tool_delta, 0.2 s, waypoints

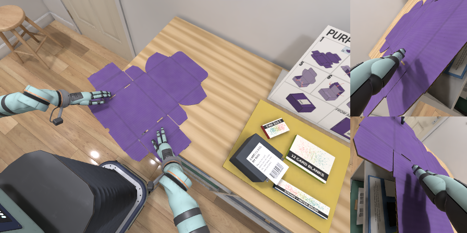R -33 662 117, -3 99 13, -23 -14 96, 25, tips 46 88 62, 22 120 82, 3 130 84. L -334 643 308, 9 99 6, -81 11 -57, 19, tips 46 -87 63, 23 -117 85, 4 -119 95. Base. Camera 1440, 1 93 38, 100 -1 0

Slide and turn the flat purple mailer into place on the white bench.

R500497505504500500485t500500500i499498502m503483515 L486487496500502514503t500500500i500498498m500495495 B500500500
